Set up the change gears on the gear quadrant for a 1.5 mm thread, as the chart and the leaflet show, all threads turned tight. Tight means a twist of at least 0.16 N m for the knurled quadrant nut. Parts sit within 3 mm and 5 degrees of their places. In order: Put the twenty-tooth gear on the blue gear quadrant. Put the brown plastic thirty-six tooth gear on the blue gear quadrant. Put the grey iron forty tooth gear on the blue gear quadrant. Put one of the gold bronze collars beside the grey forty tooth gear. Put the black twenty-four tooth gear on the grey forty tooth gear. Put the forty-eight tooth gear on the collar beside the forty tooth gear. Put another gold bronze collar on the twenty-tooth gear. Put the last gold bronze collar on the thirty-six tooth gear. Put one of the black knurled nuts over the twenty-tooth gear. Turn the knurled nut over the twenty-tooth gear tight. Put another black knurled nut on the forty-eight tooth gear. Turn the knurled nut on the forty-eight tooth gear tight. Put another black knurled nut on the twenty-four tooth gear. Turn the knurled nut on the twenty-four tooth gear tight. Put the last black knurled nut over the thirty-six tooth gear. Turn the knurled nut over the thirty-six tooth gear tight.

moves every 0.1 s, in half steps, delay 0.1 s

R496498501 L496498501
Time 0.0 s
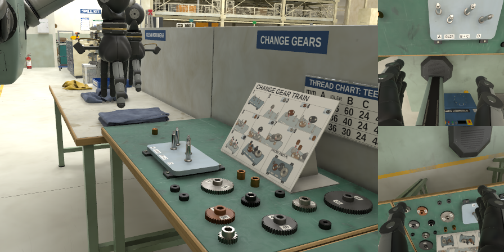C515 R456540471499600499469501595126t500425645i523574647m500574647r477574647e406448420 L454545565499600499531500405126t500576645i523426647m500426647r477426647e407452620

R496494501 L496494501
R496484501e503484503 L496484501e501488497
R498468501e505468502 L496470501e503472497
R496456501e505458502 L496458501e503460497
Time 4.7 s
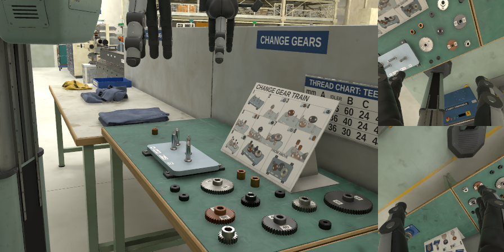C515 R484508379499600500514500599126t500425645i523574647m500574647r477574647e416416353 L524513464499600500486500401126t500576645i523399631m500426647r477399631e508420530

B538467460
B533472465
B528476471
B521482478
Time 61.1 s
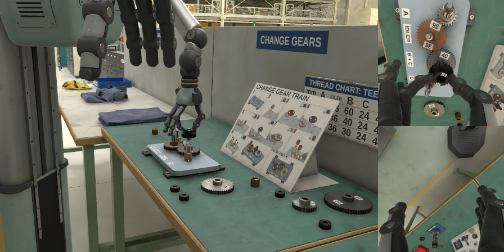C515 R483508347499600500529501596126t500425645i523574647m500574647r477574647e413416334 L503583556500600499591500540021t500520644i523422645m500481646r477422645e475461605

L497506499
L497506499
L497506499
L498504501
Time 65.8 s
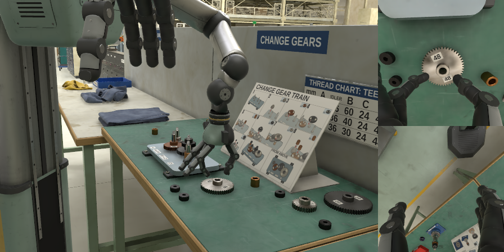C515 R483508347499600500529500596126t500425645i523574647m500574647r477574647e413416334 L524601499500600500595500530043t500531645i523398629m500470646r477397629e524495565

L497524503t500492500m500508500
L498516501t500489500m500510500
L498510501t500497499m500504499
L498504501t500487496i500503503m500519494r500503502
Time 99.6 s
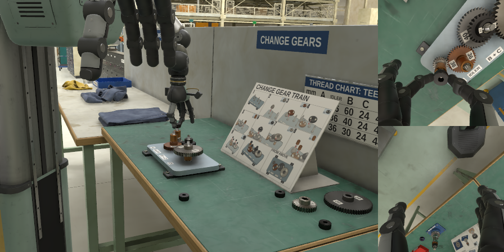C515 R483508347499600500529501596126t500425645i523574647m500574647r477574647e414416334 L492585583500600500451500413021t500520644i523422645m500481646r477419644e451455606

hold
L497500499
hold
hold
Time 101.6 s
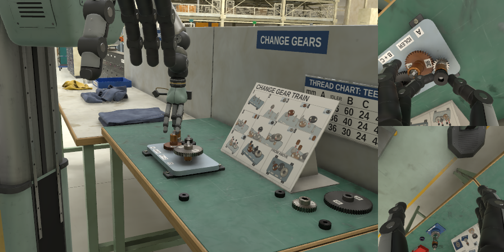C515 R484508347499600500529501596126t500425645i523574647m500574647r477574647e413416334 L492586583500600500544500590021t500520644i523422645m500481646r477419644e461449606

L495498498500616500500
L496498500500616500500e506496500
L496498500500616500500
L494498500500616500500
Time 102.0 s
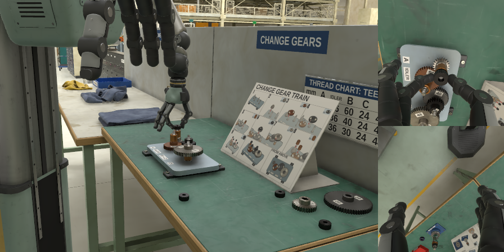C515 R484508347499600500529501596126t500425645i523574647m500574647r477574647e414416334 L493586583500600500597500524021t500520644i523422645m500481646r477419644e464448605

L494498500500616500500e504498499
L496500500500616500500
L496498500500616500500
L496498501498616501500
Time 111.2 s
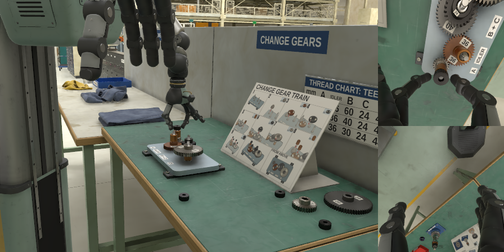C515 R483508347499600500529501596126t500425645i523574647m500574647r477574647e414416334 L492586583500600500423500437033t500526645i523397629m500475646r477398629e453454606

L497498499500490500500t500496500m500504500
L499498498500498500500t500496500m500504500
Lt500492498i500501501m500513496r500502501
Lt500480492i500504503m500530486r500505505
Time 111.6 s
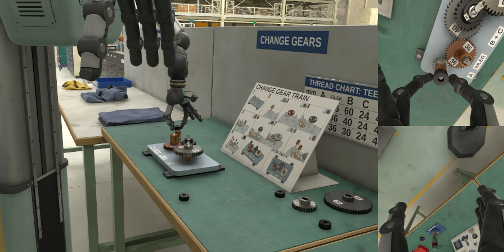C515 R483508347499600500529501596126t500425645i523574647m500574647r477574647e414416334 L492586583500600500426500433025t500522645i523397629m500479646r477398630e454454606

L498498501500508500500t500472486i500507506m500540476r500506505
L497498499500550500500t500475488i500506505m500536480r500506505e500500500
L497498499500594500500t500476489i500506505m500535482r500506505
L497498499500616500500t500477490i500506505m500533483r500507505
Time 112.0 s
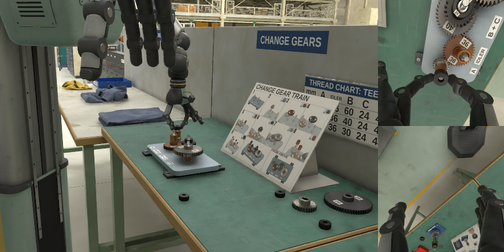C515 R483508347499600500529501596126t500425645i523574647m500574647r477574647e414416334 L492587583500600500407500464022t500521644i523404635m500481645r477405635e455454606

L497498499500616500500i500507505r500507505e513490499
L497498499498618501500m500533484r500507504
L497498499498618501500t500478491r500507504
L497498499500618500500i500503502r500506504e506496500
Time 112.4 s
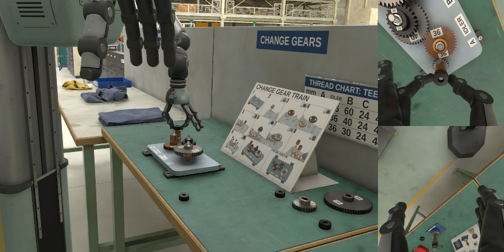C515 R484508347499600500529501596126t500425645i523574647m500574647r477574647e414416334 L492587583500600500413500550022t500521644i523411640m500481645r477413641e458452606

L497498497500620500500i500503502m500532484r500506503
L497498497500618500500
L495498498500616500500t500478491m500531485r500502501
L495498498500618500500t500479491r500503501
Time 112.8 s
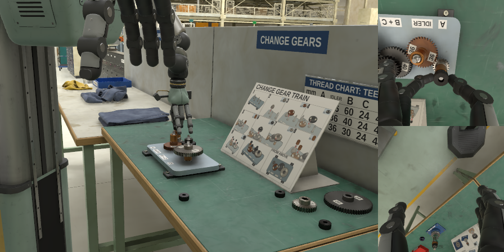C515 R483508347499600500529501596126t500425645i523574647m500574647r477574647e414416334 L492587583500600500484500599022t500521644i523413641m500481645r477419644e460450606

L495498498500620500500e508492499
L495498498498620501500
L496498500498618501500m500530486r500502501e508494499
L496498500500618500500
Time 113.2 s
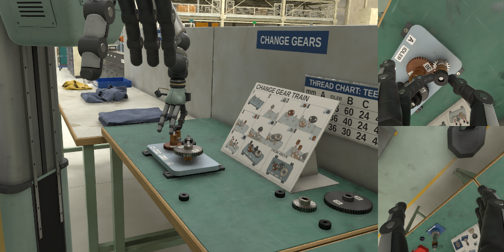C515 R484508347499600500529501596126t500425645i523574647m500574647r477574647e413416334 L492587583500600499568500574022t500521644i523413642m500481645r477422645e462449605

L496498500500618500500e508496499
L496498500500618500500
L496498500500618500500
L496498500500618500500e508496499
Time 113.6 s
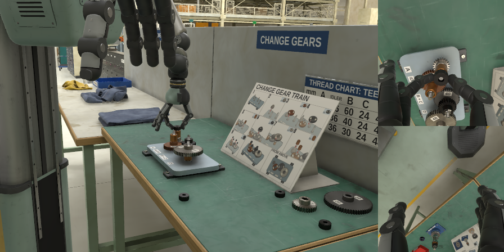C515 R484508347499600500529501596126t500425645i523574647m500574647r477574647e413416334 L492587583500600500600500494022t500521644i523413642m500481646r477423645e465448605

L496498500500618500500t500480492m500529487
L496498500500620500500
L496498501500618500500e504498499
L496498501500618500500
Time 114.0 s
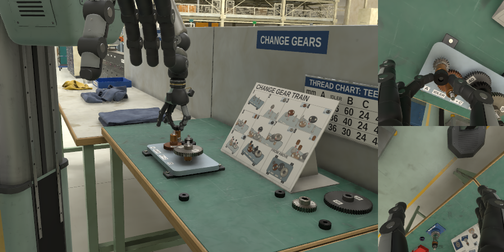C515 R484508347499600500529501596126t500425645i523574647m500574647r477574647e413416334 L492587583500600500548500412022t500521644i523413642m500481646r477423645e467447605

L496498501499610498500t500485495m500522491
L496498501500574500500t500495499m500508498
L496498501500528500500t500501500m500500501
L496498500500462500500m500499500
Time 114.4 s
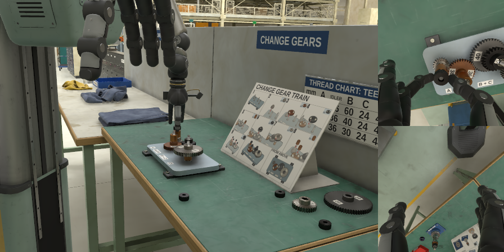C515 R484508347499600500529501596126t500425645i523574647m500574647r477574647e413416334 L492587583500600500510500400025t500523645i523413642m500480647r477423645e468446604

L496500500500408500500t500500499
L498500501500384500500t500500499m500499499e486508503
L500498500500382500500t500502500m500497500
L498498501500382500500t500502500
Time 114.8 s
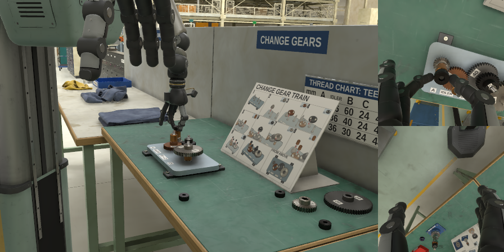C515 R483508347499600500529501596126t500425645i523574647m500574647r477574647e413416334 L492587583500600500574500433028t500524644i523413642m500479646r477423645e466447605

L497500499502382499500t500502500m500498500
L497500499502380499500e488506503
L497498499500382500500
L497498499500384500500i500496498m500499500r500494497
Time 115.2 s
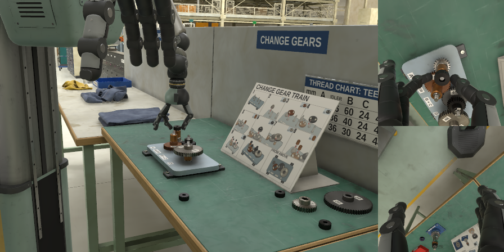C515 R484508347499600500529501596126t500425645i523574647m500574647r477574647e413416334 L492587583500600500599500517032t500526644i523413642m500477646r477423645e464448605

L499498498500384500500i500492495r500488493
L499500498500382500500m500498500r500486492e488508503
L500500500500380500500i500490492r500486492
L500498500500382500500t500501500i500491492r500489492
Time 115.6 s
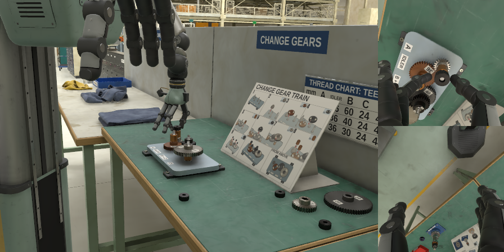C515 R483508347499600500529501596126t500425645i523574647m500574647r477574647e414416334 L492587583500600500539500592033t500526644i523404635m500475646r477406636e462449606

L498498501500382500500r500490492e490504502
L497498499500384500500i500495496r500495496
L498498501502382499500e486510502
L498500501502382499500
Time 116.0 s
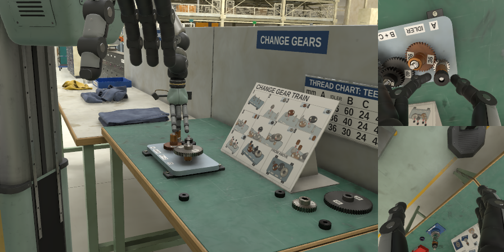C515 R483508347499600500529501596126t500425645i523574647m500574647r477574647e414416334 L492587583500600500463500593034t500527644i523397629m500475646r477401633e459451606

L500500500500380500500r500496496
L500498500500380500500e490508502
L498498501500382500500
L498498501500382500500
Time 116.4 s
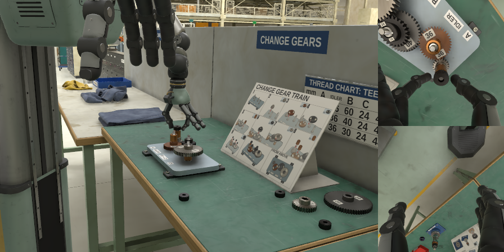C515 R484508347499600500529501596126t500425645i523574647m500574647r477574647e414416334 L492587583500600500402500518035t500527644i523397629m500475646r477401632e457452606

L496500501500382500500r500498498e487510501
L498500501500384500500
L498498501500390500500t500499500m500501500r500496496e481510501
L496498500500424500500t500496500m500504500
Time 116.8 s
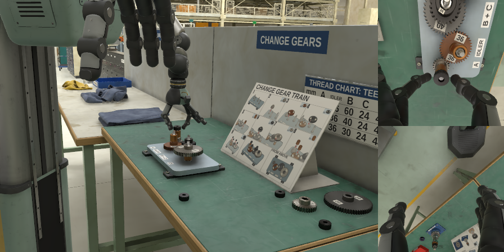C515 R483508347499600500529501596126t500425645i523574647m500574647r477574647e414416334 L492587583500600500416499446034t500527644i523397629m500475646r477402633e454454606

L499498498501466497500
L499500498500488500500m500504500
Lt500496500m500504500
Lt500501500m500501500r500496496
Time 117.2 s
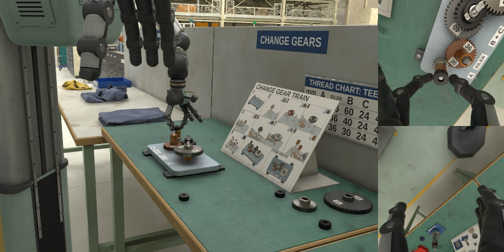C515 R483508347499600500529501596126t500425645i523574647m500574647r477574647e414416334 L492587583500600500426500433027t500523644i523397629m500479646r477402633e454455606

Lt500489497i500502501m500518494r500497498
L497498499500510500500t500477491i500505504m500534483r500501500
L497498499500550500500t500471486i500506505m500541475r500504503
L497498499499594498500t500474487i500506505m500538478r500506505
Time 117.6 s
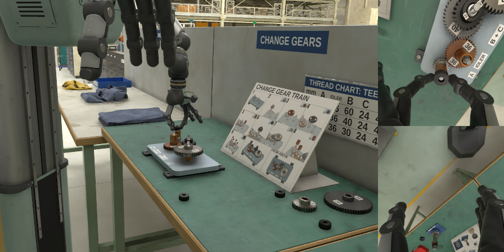C515 R483508347499600500529501596126t500425645i523574647m500574647r477574647e414416334 L493587583500600500416500446022t500521644i523402633m500481646r477403634e454454606

L497498499499614498500t500475489i500506505m500536481r500507505e508490499
L497498499500618500500t500477490i500507505m500534482r500507505
L497498499500620500500t500478491i500507505m500533484r500506504
L497498499500618500500i500507504m500532484r500507504e513492499
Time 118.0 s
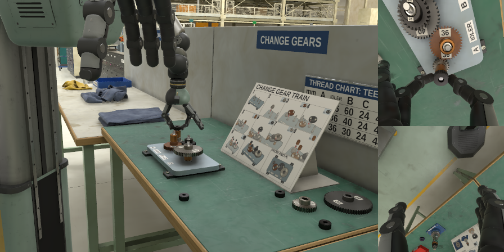C515 R483508347499600500529501596126t500425645i523574647m500574647r477574647e414416334 L492587583500600500409500541022t500521644i523410639m500481646r477411640e458452606

L497498499500618500500t500479492i500506504m500531485
L497498499500616500500t500480492i500505503e506496500
L496498500500618500500i500505503m500530486r500504502
L496498500500618500500t500480492i500502501m500529486r500504502
